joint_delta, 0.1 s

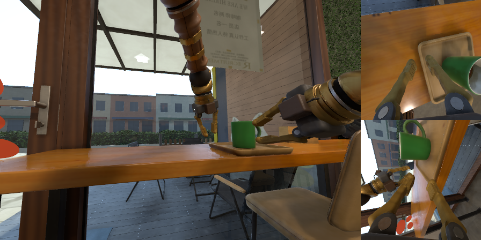R joints 151 -8 20 117 147 -42 -68, 524 39 71, 67 67 -32, -32 -13 -94, 30. L joints 144 -17 -15 81 30 -39 31, 625 211 70, 46 4 -88, 65 -69 31, 23. Torso joints 290. Camera 161 47 74, 84 54 8, 54 -84 -1

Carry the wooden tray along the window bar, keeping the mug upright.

R491486498501534471490500 L493504510500486522520500
